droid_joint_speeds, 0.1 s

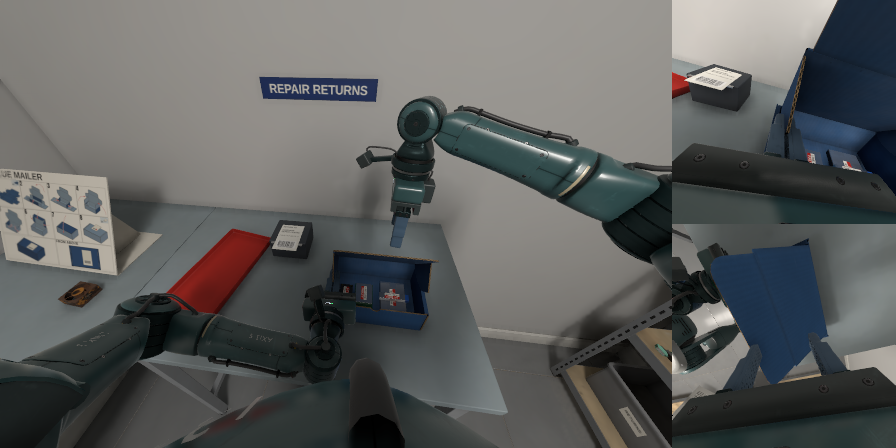R joints 91 23 -80 87 96 -102 -18, 470 -73 272, -9 2 -100, 99 -12 -9, 66. L joints 45 26 -98 110 -39 -91 102, 460 55 110, 99 2 -17, 2 -100 4, 2. Torso joints 501. Base. Head 7 40. Camera 113 10 578, 76 9 -65, 12 -99 0

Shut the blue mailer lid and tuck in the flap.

[-0.13, -0.80, -0.06, -1.03, 0.02, -0.06, -0.61, 0.40, 0.00, 0.00, 0.00, 0.00, 0.01, 0.00, -0.01, 0.97, -0.003, 0.000, 0.000, 0.00, 0.00, 0.00]
